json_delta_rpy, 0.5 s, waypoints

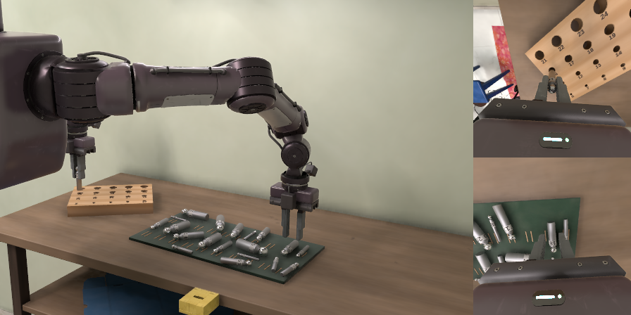R 553 -445 52, 0 0 -100, -2 -100 0, 26. L 560 265 94, 0 0 -100, -8 -100 0, 15. Base. Camera -659 -928 586, 85 45 -25, 47 -88 2

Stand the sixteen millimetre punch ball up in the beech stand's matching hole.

{"right": {"position": {"x": -0.2, "y": 0.7, "z": -9.2}, "rotation": {"roll": 0.0, "pitch": 0.0, "yaw": 0.1}}, "left": {"position": {"x": 3.1, "y": 0.6, "z": -8.4}, "grip": 0.00}, "base": {"forward": 0.1, "left": -0.1, "turn_left": 0.0}}
